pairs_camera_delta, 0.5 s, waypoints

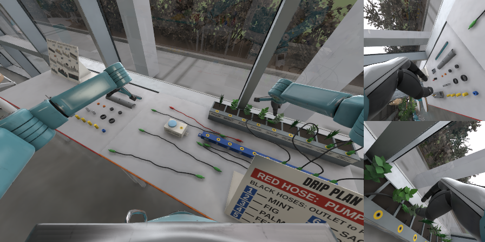R 496 -51 687, 33 72 61, 54 -67 51, 10, tips 15 29 124, 15 65 125, 6 43 74. L -343 -137 622, -70 46 54, 0 77 -64, 11, tips 15 -28 124, 15 -65 125, 6 -44 74. Base. Head 0 50. Camera 656, 0 -64 -77

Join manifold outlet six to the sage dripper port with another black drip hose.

R: position x=-30 y=-10 z=-31 rotation rx=-1.2 ry=-13.6 rz=-9.0 grip=-1 thumb thumb_x=+0 thumb_y=+0 thumb_z=+1 index index_x=+0 index_y=-1 index_z=-1 middle middle_x=+0 middle_y=+0 middle_z=+0 | L: position x=+0 y=-1 z=+0 rotation rx=+0.2 ry=+0.1 rz=+0.0 grip=-1 thumb thumb_x=+0 thumb_y=+1 thumb_z=+0 index index_x=+0 index_y=+0 index_z=+0 middle middle_x=+0 middle_y=+0 middle_z=+0 | base forward=-1 left=+0 turn_left=+0.0
